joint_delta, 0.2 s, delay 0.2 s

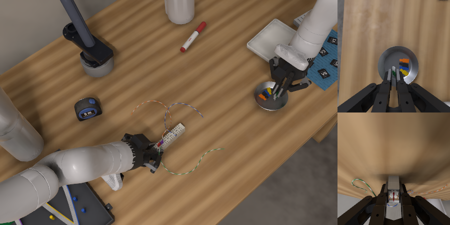R joints -31 65 -56 137 -45 -14 -49, 350 -102 28, 4 62 -78, -100 7 0, 19. L joints -7 41 -4 106 -25 39 118, 498 270 49, -2 -31 -95, -100 6 0, 8. Camera 682 -313 948, -36 31 -88, 73 68 -6

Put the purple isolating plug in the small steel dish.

R510507509497499488499481 L509456509533493510499501
